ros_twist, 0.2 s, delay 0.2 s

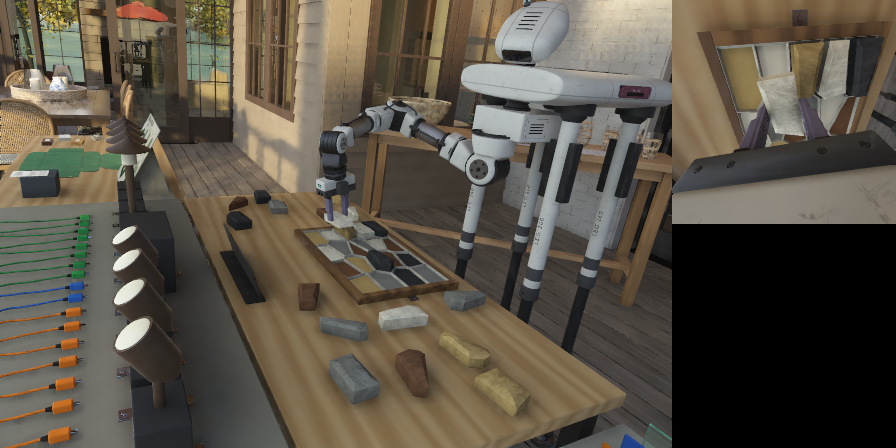R 669 -135 97, -15 -1 -99, -98 -16 15, 42. Base. Camera 1273 1069 564, -42 -84 -35, -90 42 8

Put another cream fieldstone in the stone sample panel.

twist: {linear: {x: 0.001, y: -0.016, z: 0.000}, angular: {x: -0.01, y: 0.00, z: -0.04}}
gripper: {position: 0.031}
cmd_vel: {linear: {x: 0.000, y: 0.000}, angular: {z: 0.00}}
